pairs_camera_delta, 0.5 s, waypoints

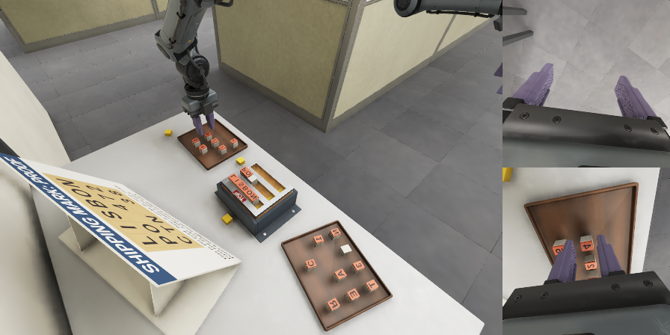R -151 -130 808, 2 67 74, 76 -50 42, 34. L 671 -230 652, 2 67 74, 50 -65 57, 94. Camera 561, -2 -67 -74

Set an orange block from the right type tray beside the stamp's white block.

R: position x=+0 y=+13 z=+15 rotation rx=+0.0 ry=-0.7 rz=-0.7 | L: position x=+0 y=+0 z=+0 rotation rx=+0.0 ry=+0.1 rz=+0.1
